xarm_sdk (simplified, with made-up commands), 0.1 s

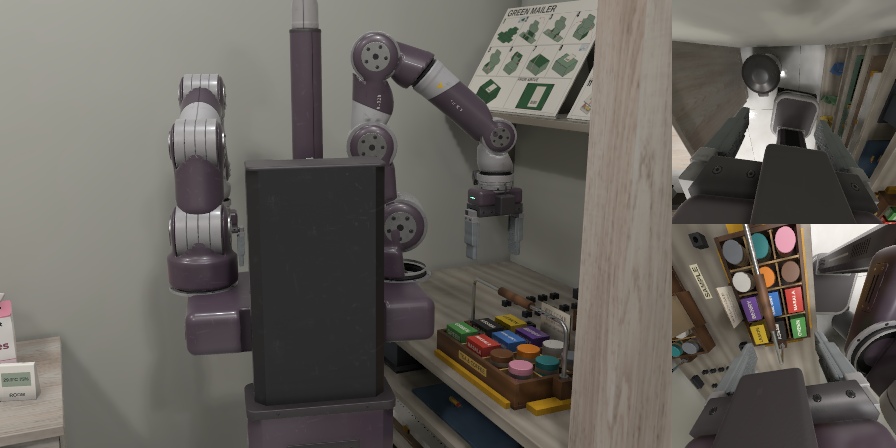R 26 -370 238, -1 0 -100, -20 98 0, 84. L 430 163 132, 0 0 -100, 0 -100 0, 94. Base. Camera -1274 142 605, 96 -15 -22, -16 -99 -1
right.set_servo_cartesian([25.5, -369.8, 238.5, -179.9, -0.7, -168.4])
right.set_gripper_position(758)
left.set_servo_cartesian([430.4, 163.5, 132.4, -180.0, 0.1, 0.0])
left.set_gripper_position(850)
base.move(0.0, 0.0, 0.0)

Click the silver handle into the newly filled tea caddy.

right.set_servo_cartesian([26.8, -368.8, 238.6, -180.2, -0.3, -168.4])
right.set_gripper_position(850)
left.set_servo_cartesian([430.2, 163.1, 132.5, -180.0, 0.1, 0.0])
base.move(0.0, 0.1, 0.0)
